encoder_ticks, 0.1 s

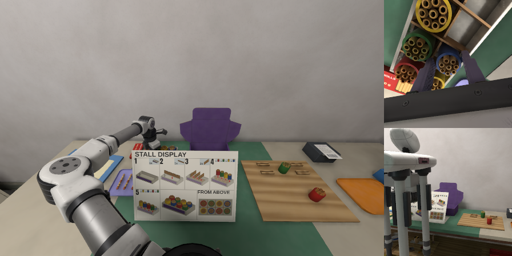R joints -62 99 103 81 79 78 -153, 785 225 909, -1 -1 -100, -70 -72 1, 46. Torso joints 674. Base. Camera 258 0 1482, 81 0 -58, 0 -100 0
1344,3169,3225,2974,2946,2940,305,46,674,0,0,2048

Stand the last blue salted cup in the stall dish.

1344,3169,3225,2974,2946,2940,305,49,674,0,0,2048
